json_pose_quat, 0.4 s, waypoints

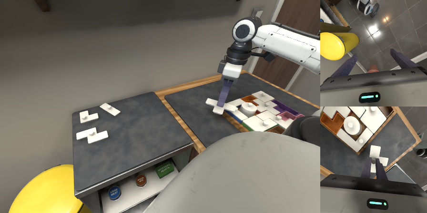R 255 -562 121, 1 1 -100, -23 97 1, 16. L 322 416 127, 0 0 -100, -68 73 0, 128. Base. Head -48 40. Camera 127 -63 478, 52 -57 -64, -74 -67 0
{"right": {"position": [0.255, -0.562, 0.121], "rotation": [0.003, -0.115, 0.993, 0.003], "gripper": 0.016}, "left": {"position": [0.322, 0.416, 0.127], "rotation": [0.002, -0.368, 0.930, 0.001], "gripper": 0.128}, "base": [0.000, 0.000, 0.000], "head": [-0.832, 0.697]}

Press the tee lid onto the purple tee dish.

{"right": {"position": [0.169, -0.682, 0.121], "rotation": [0.003, 0.021, 1.000, -0.001], "gripper": 0.000}, "head": [-0.829, 0.697]}
